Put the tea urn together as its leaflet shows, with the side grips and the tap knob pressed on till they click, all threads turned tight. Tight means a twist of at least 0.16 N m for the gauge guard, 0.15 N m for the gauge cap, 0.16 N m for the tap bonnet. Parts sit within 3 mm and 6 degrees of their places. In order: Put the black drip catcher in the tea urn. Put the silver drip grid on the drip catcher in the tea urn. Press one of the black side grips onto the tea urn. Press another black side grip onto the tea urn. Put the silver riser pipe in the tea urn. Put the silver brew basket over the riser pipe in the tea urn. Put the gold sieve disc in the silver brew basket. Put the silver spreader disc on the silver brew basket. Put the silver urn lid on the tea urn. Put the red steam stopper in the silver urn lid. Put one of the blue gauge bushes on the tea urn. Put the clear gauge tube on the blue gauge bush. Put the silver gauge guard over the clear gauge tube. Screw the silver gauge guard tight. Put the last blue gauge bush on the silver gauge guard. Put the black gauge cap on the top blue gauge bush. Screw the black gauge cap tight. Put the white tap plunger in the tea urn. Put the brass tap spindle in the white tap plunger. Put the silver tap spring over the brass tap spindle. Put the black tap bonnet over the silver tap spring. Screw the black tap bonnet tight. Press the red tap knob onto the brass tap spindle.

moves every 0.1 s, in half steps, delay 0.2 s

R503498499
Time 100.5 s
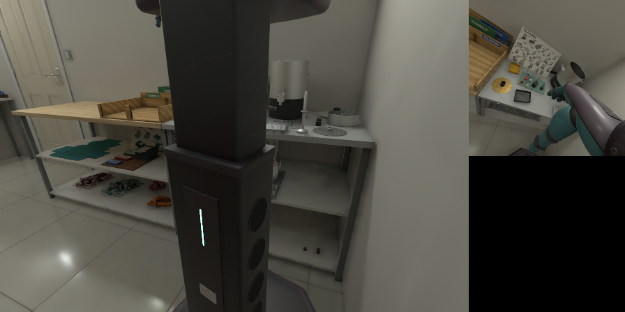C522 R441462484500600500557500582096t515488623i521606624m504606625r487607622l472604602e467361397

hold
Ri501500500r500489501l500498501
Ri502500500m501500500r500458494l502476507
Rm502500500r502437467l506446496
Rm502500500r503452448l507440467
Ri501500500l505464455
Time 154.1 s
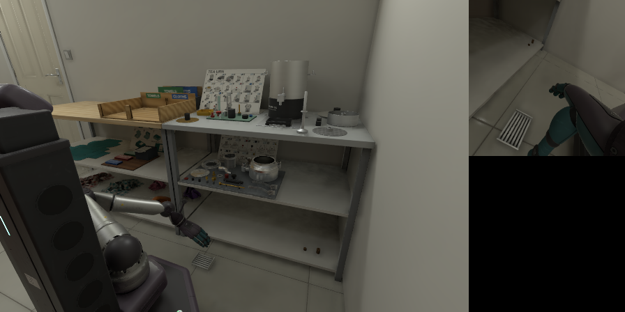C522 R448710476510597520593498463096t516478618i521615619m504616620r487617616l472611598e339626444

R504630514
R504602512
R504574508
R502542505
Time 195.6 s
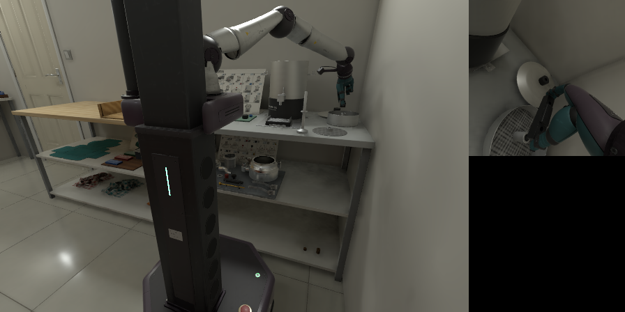C522 R638541532519598492536500593096t515491624i524603625m507602625r490543556l478542551e544462476

B506490501
hold
hold
hold
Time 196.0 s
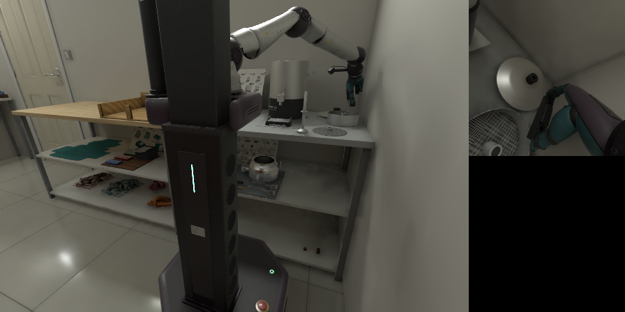C522 R650541536519598492535500594096t515491624i524603625m507602625r490543556l478542551e555461479

hold
hold
hold
hold
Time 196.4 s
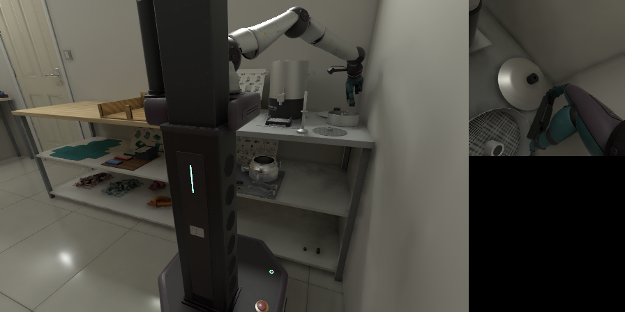C522 R649541536519598492535500594096t515491624i524603625m507602625r490543556l478542551e555462479

R488482504
R476464509
R460434518
R445412525500502500500
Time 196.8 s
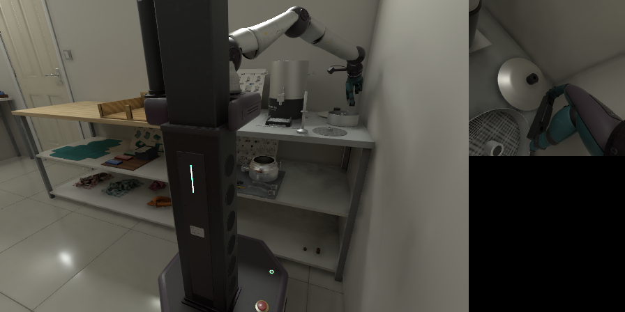C522 R648540536519598492535500594096t515491624i524603625m507602625r490543556l478542551e555462479

R434394532
R427388534
R422386536
R419386537
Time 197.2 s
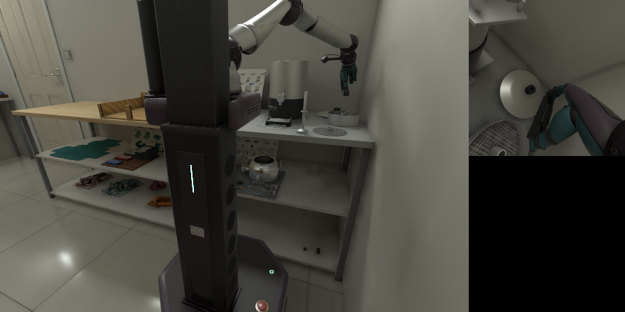C522 R640526541520598493536500593096t515491624i524603625m507602625r490543556l478542551e548451481

R413392542499502502500
R408398544e416448515
R401408548
R394420550500502500500
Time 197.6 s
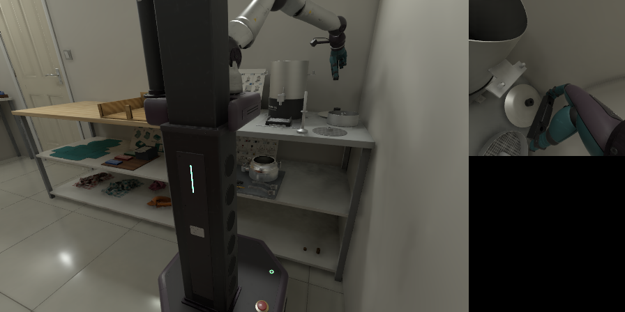C522 R627508547519598492536500593096t515491624i524603625m507602625r490543556l478542551e536439482

R394436550
R401454546
R431484533
R462510518
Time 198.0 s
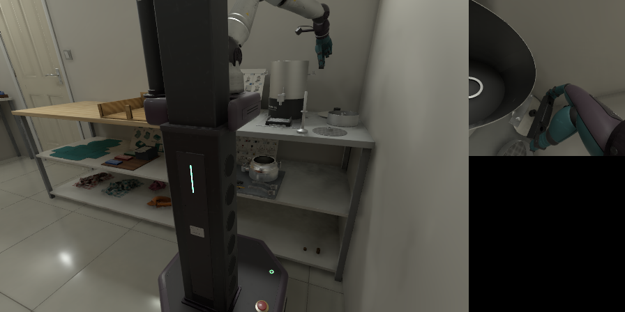C522 R610496556519598492537500593096t515491624i524603625m507602625r490543556l478542551e522432484

R486518504
hold
R499504497
hold
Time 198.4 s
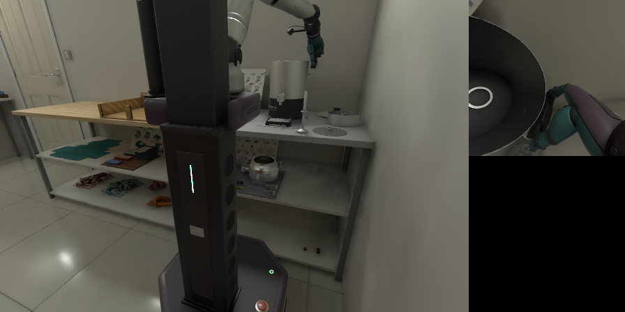C522 R603496559519598492537500593096t515491624i524603625m507602625r490543556l478542551e516429485

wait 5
R501498496
hold
hold
hold
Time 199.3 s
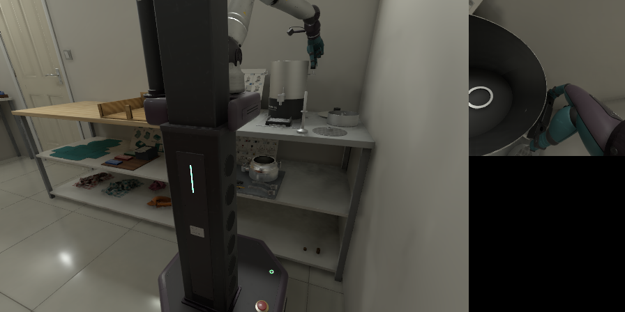C522 R603497559519598492537500593096t515491624i524603625m507602625r490543556l478542551e516430485

R501504496499500502500
R503512497501498504500
R503518497
R501520496
R499518497
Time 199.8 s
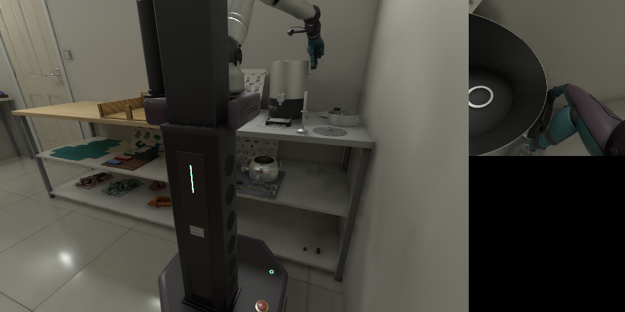C522 R604498559518598492537501593096t515491624i524603625m507602625r490543556l478542551e517430485

R499518497
hold
hold
hold
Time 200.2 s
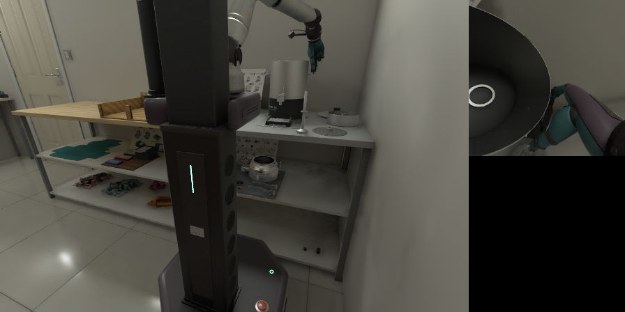C522 R604501559517598492536501593096t515491624i524603625m507602625r490543556l478542551e518431485

hold
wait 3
R499506497t502538502i499481503m499482500
R499512497t502547500i498476503m499477500
R499516497t502548500
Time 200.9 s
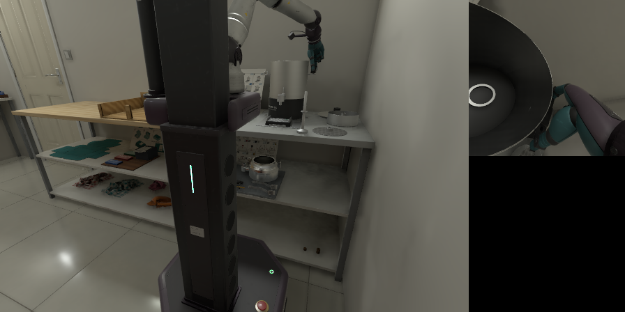C522 R604502559517598492536501593096t515491624i524603625m507602625r490543556l478542551e518431485

R501516498
R501522498
R501526496
hold
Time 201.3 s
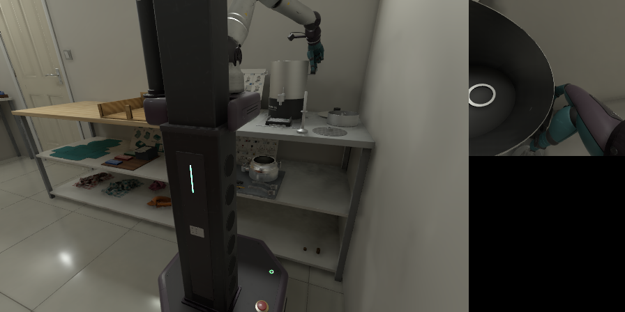C522 R604503559518598493536500593096t515491624i523602625m506601625r490543556l478542551e518431485

R501524496
Rt502549500i500476503
hold
hold
R501516496
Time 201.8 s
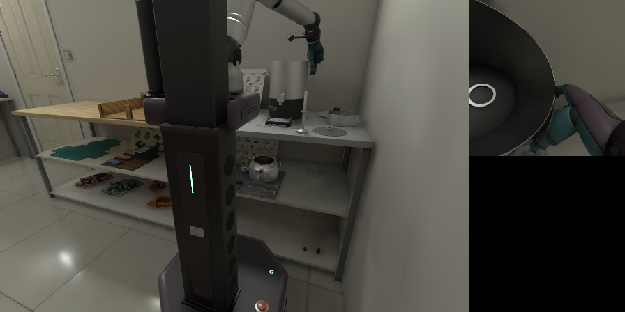C522 R604503559518598492537500593096t514491624i523602625m506601625r490543556l478542551e519431485

R501508496
R501502496
R501496496
R501494496
R501492496
R499492496
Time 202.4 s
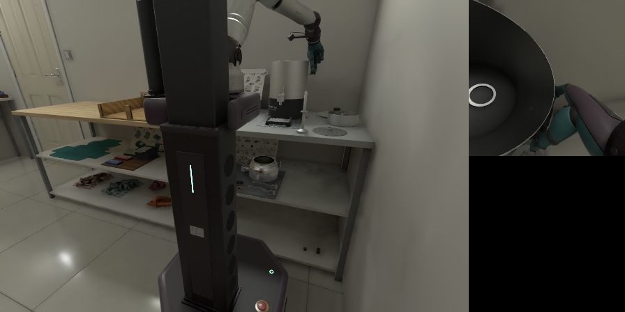C522 R604503559517598492537501593096t515491624i523602625m506601625r490543556l478542551e518431485

R499492496
hold
hold
hold
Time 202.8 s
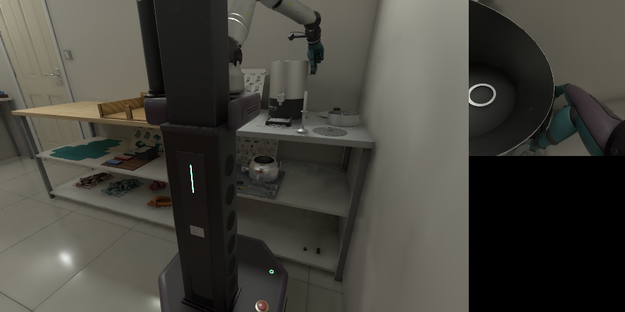C522 R604503559517598492537502593095t515491624i524602625m506601625r490543556l478542551e518431485

Rt500524503i499488502m500489500
Rt500499500i500499500m500499500
Rt500498499i500502500m500502500
Rt500497499m500503500
Rt500497499i500502500
hold
Rm500501500
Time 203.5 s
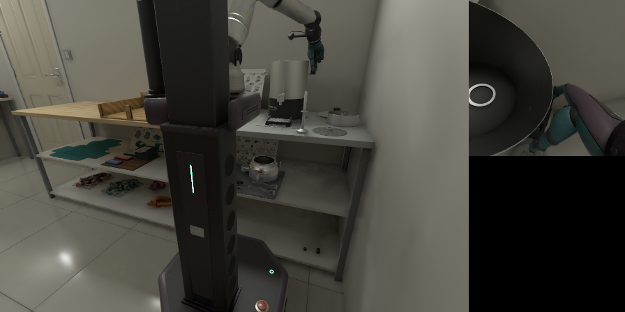C522 R604502558517598492536501593096t516489623i524606624m506604625r490543556l478542551e518431485

hold
hold
hold
Ri500501500
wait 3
Rt500501500r500498504l501498502
Ri500499500r500499504l501498505
R501488498r500498507l500499504
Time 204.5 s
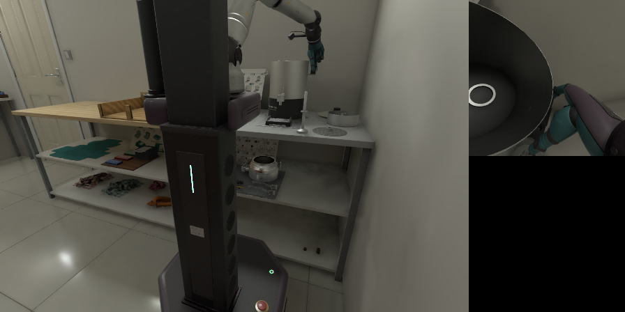C522 R604502558517598492536501593096t516486622i524607624m507606625r490543556l478542551e518431485

R501472498l500499503
R501458498t500501501r500499504l500500502
R499454497e492498499
R499460497r500500502l500500502
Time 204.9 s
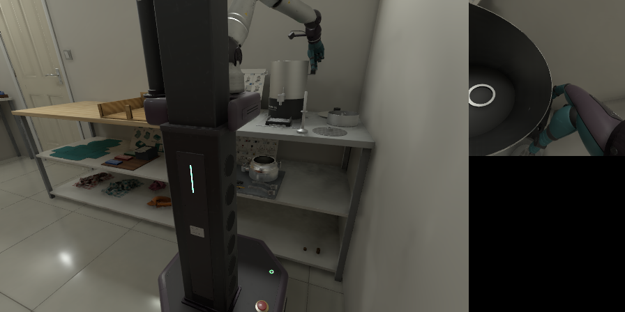C522 R604501559517598492536501593096t516487622i524606624m507606625r490540563l478539556e518430485

hold
Rl500500502
hold
hold
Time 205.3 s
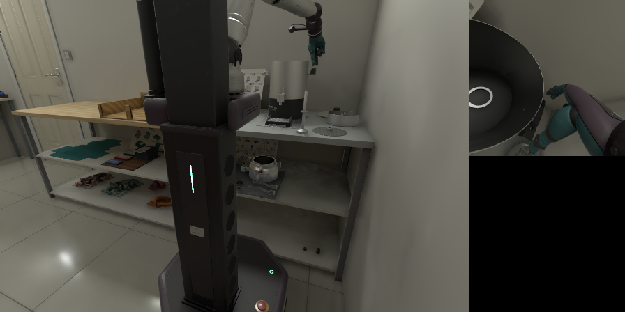C522 R604495558517598492536501593096t516488623i524606624m507606625r490540566l478539558e517430484

hold
Rl501500500
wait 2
R499478497t499513501i500483501m500488500
R496458501
R487432512496496492500t500513501i500486501m500488500
R474420527491492482500i500487500m500488500
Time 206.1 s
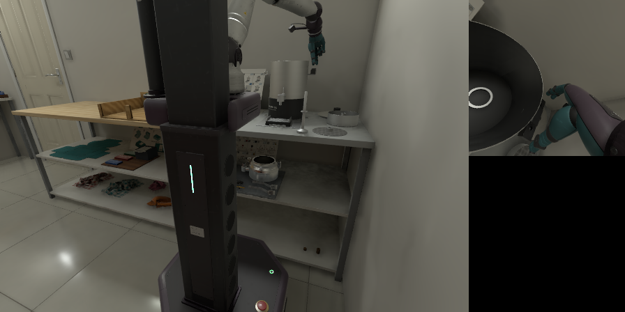C522 R604494559517598492536501593096t515491624i524601625m506603625r490540566l479539559e517430484

R458430542486486472500i500487500m500488500
R445448553482484466500i500488500m500488500
R441466560480482461500t500502498i500495500m500488500
R438476563478480460500t500508499i500496500m500495500
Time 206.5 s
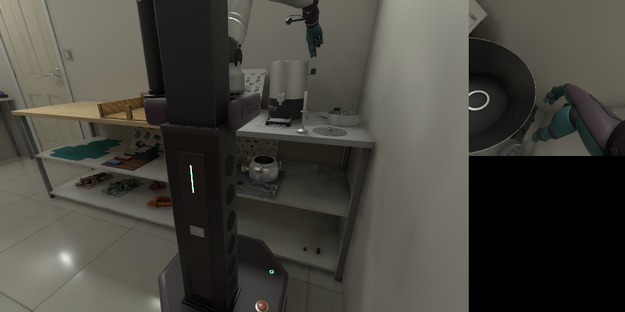C522 R601483562525596490533502594062t515505626i524580625m506585625r490540566l479539559e513429485

R437484565478480459500t500510500m500495500
R437488565480480459500t500512500
R440494564480480459500t500504500i500498500
R440498564480478459500t501515498i499492499m500491498r500500498l500500499e437536540
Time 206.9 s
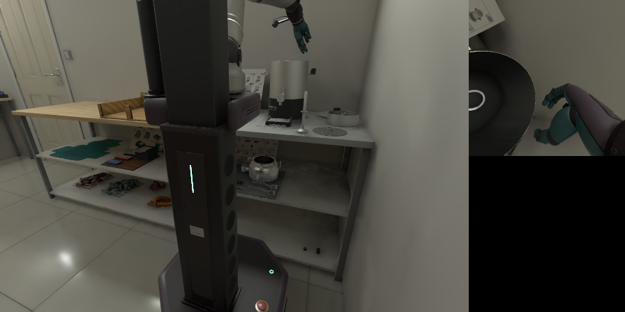C522 R592478572547587483523507597048t515511624i524573625m506575625r490540566l479539559e504430489

R440502562478478460500t500502500i500499500m500498500r499500500l500499500
R438506561478478460500t500515497i499495499m500494498r500500499l500500499
R438510561478480459500t499498501i500505501m500504501r500500501l500500501
R440516562480480459500
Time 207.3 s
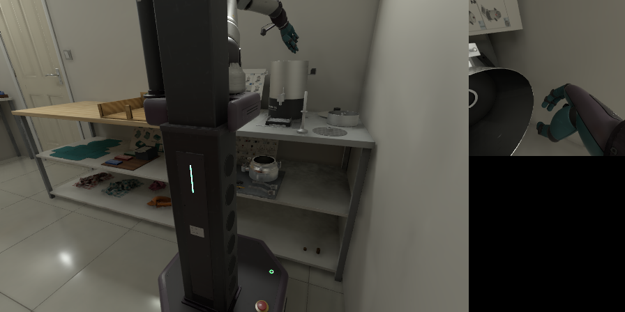C522 R583477583567571480514514598029t516523624i523568625m506568624r490540565l479539559e493435495

R442522562480480461500
R447528562481482464500i500501500m500502500
R457540555486488474500
R473552548490494486500
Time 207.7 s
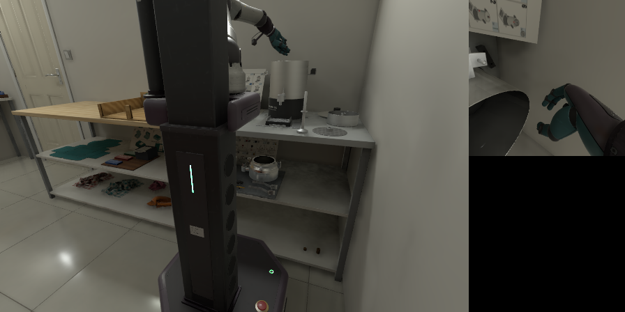C522 R574478593583552481507523597035t515522625i523572626m506572625r490540566l479539560e485443501

R491560539493500495500
R507564534494504498500
R520566528493506495500
R528566523491506490500
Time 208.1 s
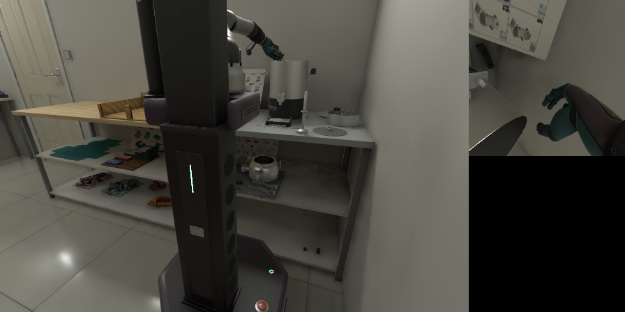C522 R568486602590541482505530595036t515522625i523572626m506572625r490540566l479539560e482453507

R533568516487504483500
R535568510484500473500
R531568502482498466500
R526562498483498464500
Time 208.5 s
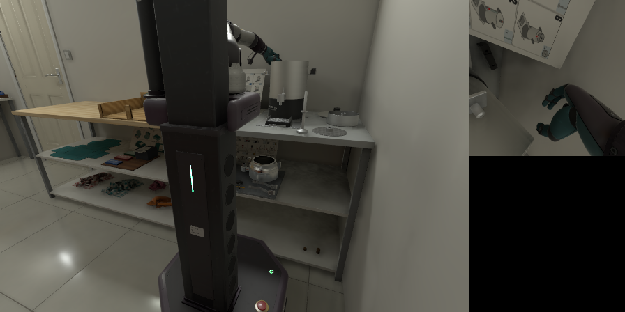C522 R572496607591535477510534593036t515522625i523572626m506572625r490540566l479539560e489465512

R518548496487498470500
R512532496491498478500
R508516496
R503508497498500493500
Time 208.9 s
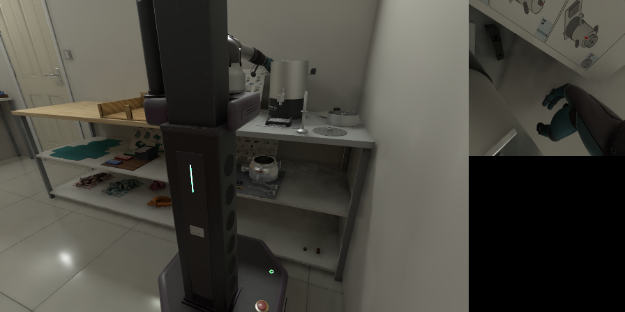C522 R577506607596516475516541590036t515522625i523572626m506572625r490540566l479539560e489477515

hold
hold
hold
hold
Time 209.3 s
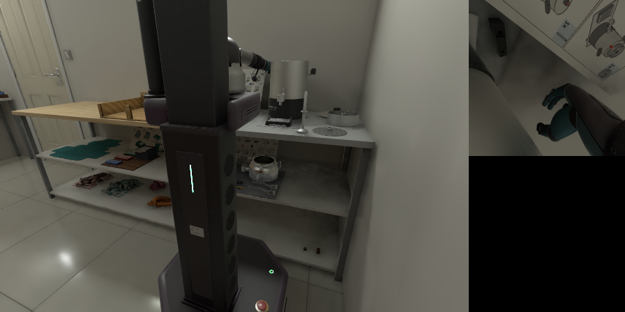C522 R577508607596510476518541589036t515522625i523572626m506572625r490540566l479539560e488480516

hold
hold
hold
R502498494
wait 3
R503504497499500496500
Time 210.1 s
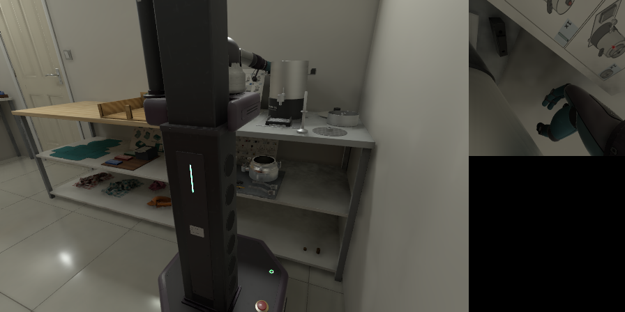C522 R577508607596510475519541589036t515522625i523572626m506572625r490540566l479539560e488480516

R506512496497500490500
R510526495493500483500
R513536494491500478500
R515548495491500478500
R515554493492498480500
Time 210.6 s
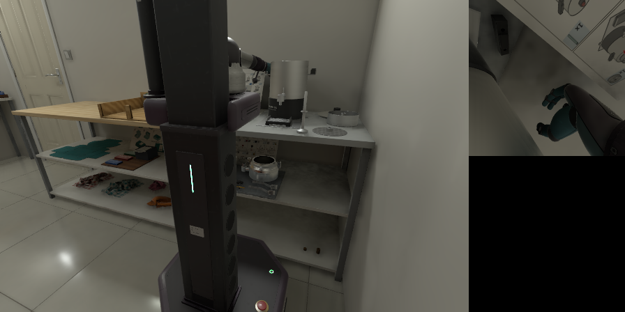C522 R578510607597505475520542588036t515522625i523572626m506572625r490540566l479539560e488483516

R513558494494494487500
R508558496499490496500
R501554498505486504500
R496550501512482508500
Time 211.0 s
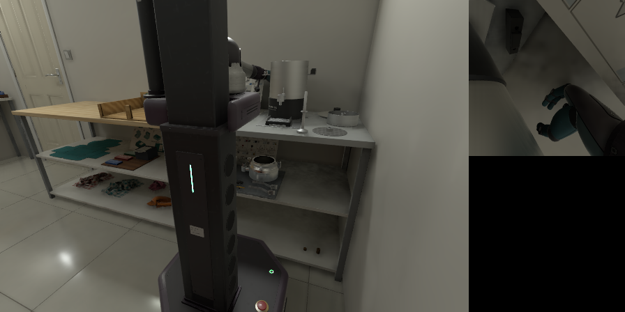C522 R580518607597493476524544587036t515522625i523572626m506572625r490540566l479539560e488492516

R491544501518480515500e456516497
R489538502522478516500e453512494
R489532502524480517500
R489530502526482517500
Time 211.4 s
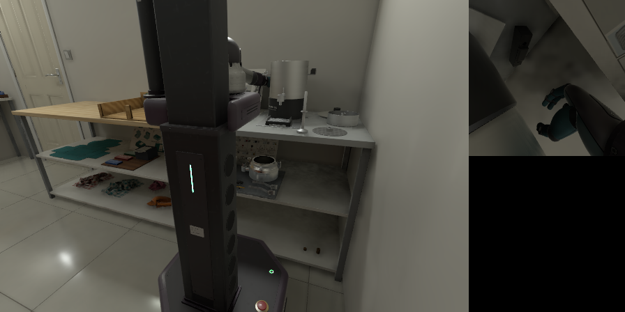C522 R580527607599497485515540590036t515522625i523572626m506573625r490540566l479539560e483495516

R490530505527484520500
R492530504529488521500
R492532504528490523500
R493532502528492523500
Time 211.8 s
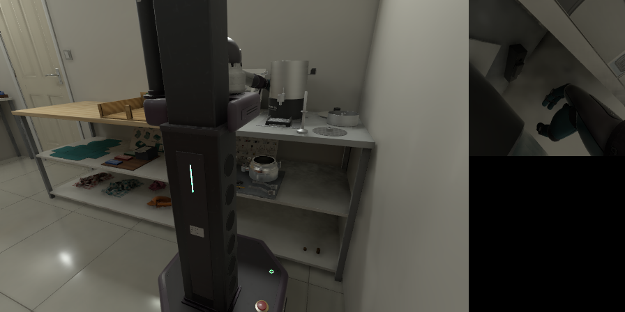C522 R578533609600508496502528596036t515522625i523572626m506573625r490540566l479539560e477497515

R493534502526494524500
R493536502525496526500
R493538502522498529500
R494540500519500532500
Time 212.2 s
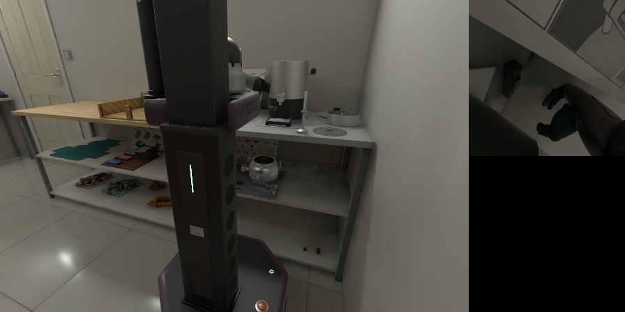C522 R577539610598521503494512599036t515522625i523572626m506573625r490540566l479539560e475500515

R494540498516502533500
R492540497513504534500
R491540497510506533500
R491536497508506530500
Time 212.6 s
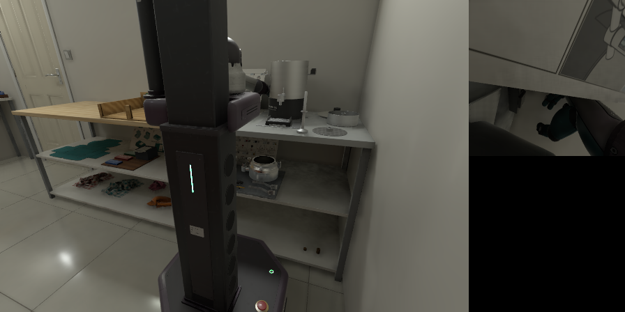C522 R575546611593537507493500600036t515522625i523572626m506573625r490540566l479539560e476499515

R492528497507504523500
R494520498505502517500
R497510497503502510500
hold
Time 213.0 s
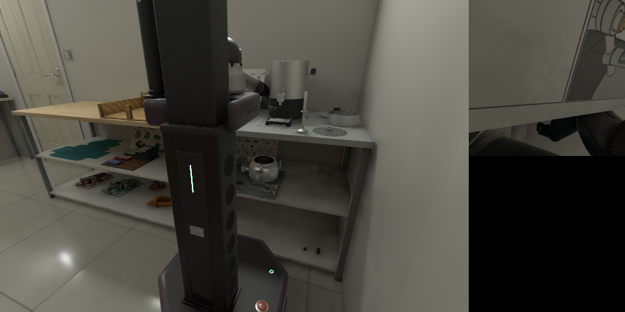C522 R573553611585552506497494600036t515522625i523572626m506573625r490540566l479539560e479495516

hold
hold
hold
hold
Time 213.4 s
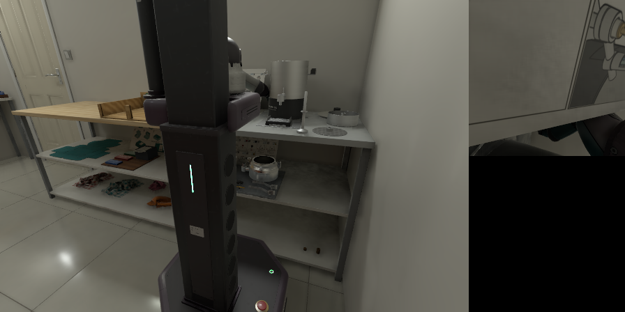C522 R573555610583555506498492600036t515522625i523572626m506573625r490540566l479539560e480493516

hold
R498504499501500504500
R496508499503500510500
R496516499504502514500
R494520498504502518500
R494524500505502521500
R492522499506502519500
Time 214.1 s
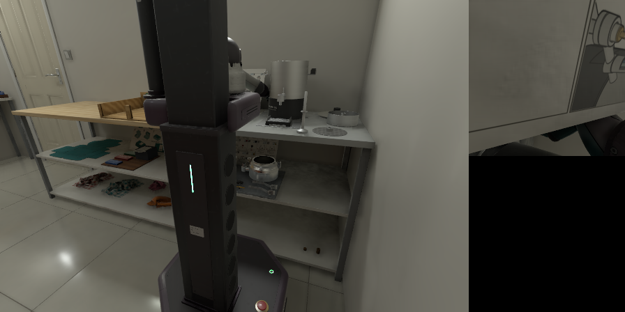C522 R572557611581558506498491600036t515522625i523572626m506573625r490540566l479539560e481492516

R492518499505502517500
R494512498502500511500
R498506499501500509500
R499502497
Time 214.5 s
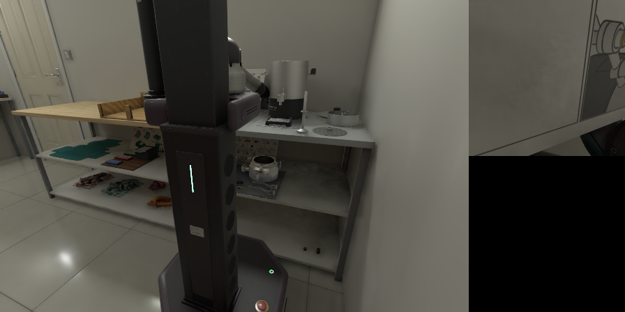C522 R571561611575566507501489599036t515522625i523572626m506573625r490540566l479539560e485489516

hold
R501498496t500507500i500494500m500495500
hold
Rt500507500i500494500m500495500
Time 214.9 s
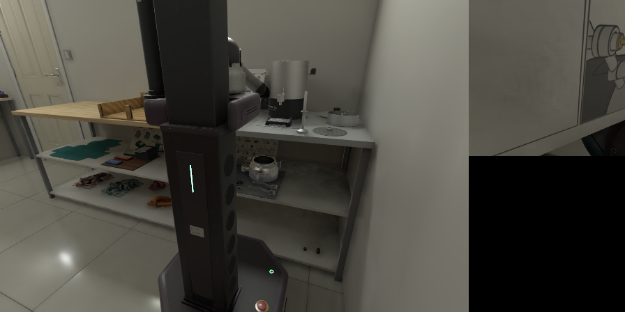C522 R570562611572569507501488599036t515522625i523572626m506573625r490540566l479539560e487488516

Rt500506500i500494500m500495500
Rt500505500i500494500m500495500
Rt500506498i500497499m500498499
Rt502517494i499493497m499494497r500500498l500500498
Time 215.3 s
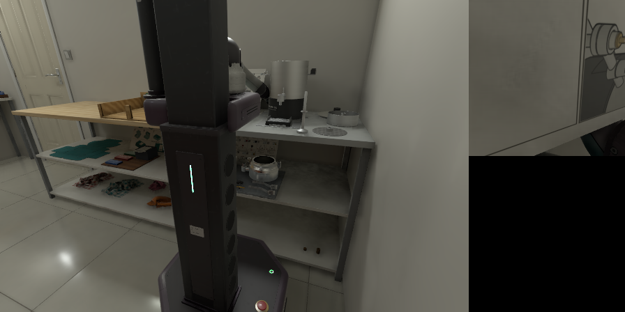C522 R570562611572569507501488599022t515529625i524565626m506567625r490540566l479539560e487488516

Rt503527489i498488495m499490495r500500497
Rt503528489i498486495m499488495r500500497l501500497
Ri498484495m500487495r500500497
Rr500500497l501501497
